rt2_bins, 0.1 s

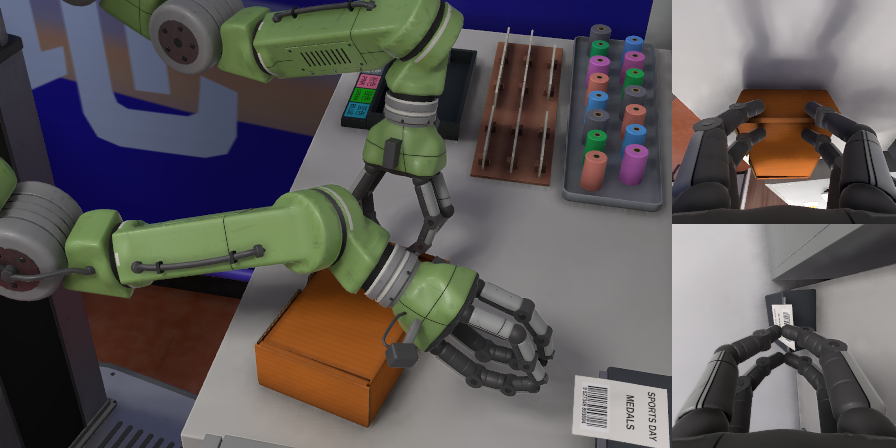R 703 -61 112, 90 5 -42, -42 -1 -91, 0, tips 18 -9 146, 18 5 146, -18 6 146, -18 -7 146. L 490 103 74, 2 -29 -96, 100 -4 4, 44, tips 18 30 147, 18 -30 147, -18 -30 147, -18 30 147. Base. Camera 795 -706 805, -33 70 -63, 91 42 -1

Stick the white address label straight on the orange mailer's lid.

0 129 128 125 128 128 128 225 128 123 129 128 134 129 128 135 129 128 122 129 128 128 128 128 128 128 166 128 128 128 128 128 128 128 128 128 128 128 128 128 128 128
